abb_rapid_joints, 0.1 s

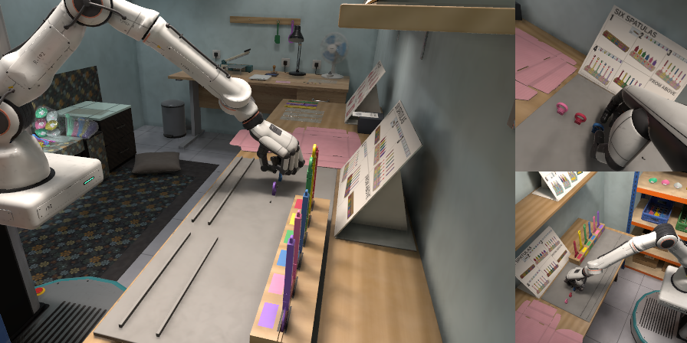R joints -27 37 92 -44 21 60, 724 316 833, 0 14 -99, 100 -3 0, 7, tips 24 46 155, 25 88 157, 9 62 106, -14 57 94, -30 55 84. Torso joints 471. Base. Camera 864 -710 1315, -19 89 -42, 98 22 3
MoveAbsJ [-26.8,37.2,92.2,-44.0,20.7,59.8], vmax, fine, tool0;
g_MoveTo 7.1;
Set_thumb [24.3,46.2,154.6];
Set_index [25.0,87.7,157.1];
Set_middle [9.2,61.5,105.5];
Set_ring [-13.8,56.9,93.9];
Set_little [-30.0,55.4,84.3];
Set_torso [471.5];
Set_base [0.0,0.0,0.0];

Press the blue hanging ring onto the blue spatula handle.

MoveAbsJ [-26.9,38.5,92.4,-47.4,19.3,64.0], vmax, fine, tool0;
g_MoveTo 7.0;
Set_thumb [24.3,46.3,154.6];
Set_index [25.0,87.0,157.0];
Set_middle [9.2,62.1,105.4];
Set_ring [-13.9,56.9,94.1];
Set_little [-30.1,55.5,83.5];
Set_base [-0.1,0.1,0.0];
